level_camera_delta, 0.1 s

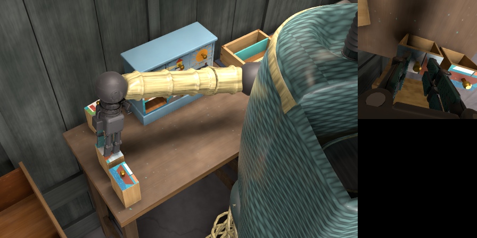R -216 969 734, -15 98 -11, 57 0 -82, 34. Camera 1899, 0 75 66, 100 0 0

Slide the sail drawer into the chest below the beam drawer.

R500504500
